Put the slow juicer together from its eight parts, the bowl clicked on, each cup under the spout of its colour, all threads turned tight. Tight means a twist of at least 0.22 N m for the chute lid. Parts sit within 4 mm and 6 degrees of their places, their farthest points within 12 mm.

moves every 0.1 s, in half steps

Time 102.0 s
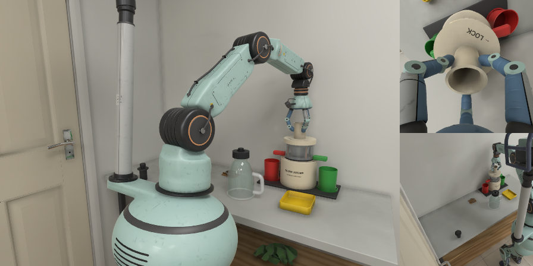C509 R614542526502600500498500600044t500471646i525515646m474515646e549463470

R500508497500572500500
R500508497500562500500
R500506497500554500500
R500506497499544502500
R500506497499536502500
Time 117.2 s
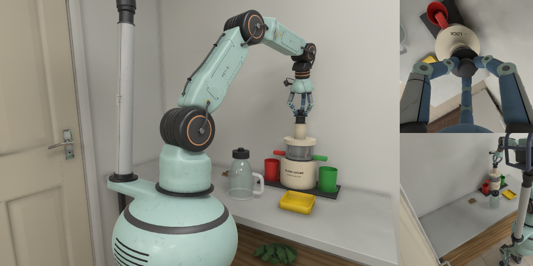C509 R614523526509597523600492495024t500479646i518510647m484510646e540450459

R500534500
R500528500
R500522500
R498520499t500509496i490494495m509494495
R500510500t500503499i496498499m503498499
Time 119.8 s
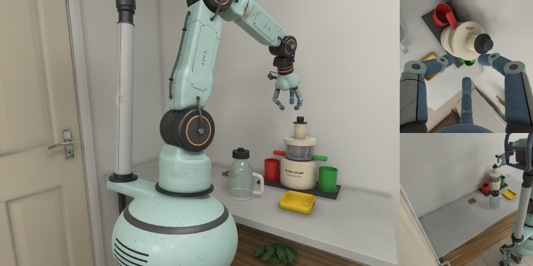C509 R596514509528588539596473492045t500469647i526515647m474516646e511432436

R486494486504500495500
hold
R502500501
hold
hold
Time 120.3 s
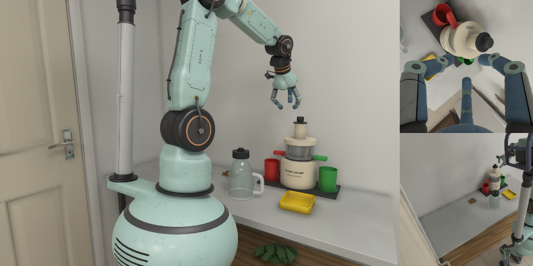C509 R594513507530586541595471492045t500469647i526515647m474516646e508431433

hold
hold
hold
hold
hold
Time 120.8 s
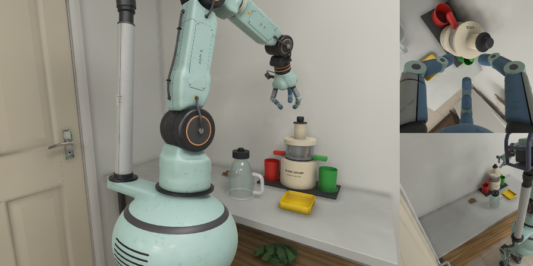C509 R594513507530586541595471492045t500469647i526515647m474516646e508431433

hold
hold
hold
hold
hold
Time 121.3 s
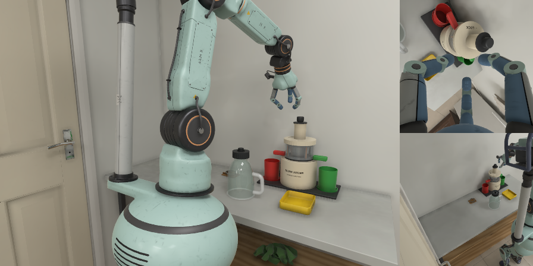C509 R594513507530586541595471492045t500469647i526515647m474516646e508431433

done
